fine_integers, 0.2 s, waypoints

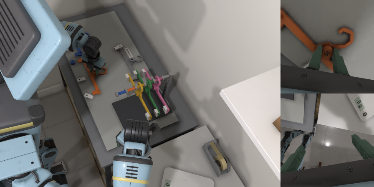R 376 -301 1081, 0 1 -100, 43 -91 -1, 110. L 431 270 816, 0 1 -100, 63 -78 0, 24. Base. Camera 188 -583 2072, 28 43 -86, 90 -42 8
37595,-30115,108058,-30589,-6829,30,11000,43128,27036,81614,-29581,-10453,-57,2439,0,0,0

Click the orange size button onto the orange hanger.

37601,-30119,108047,-30589,-6826,34,11000,43067,27108,81074,-29584,-10462,-59,34,0,7,0
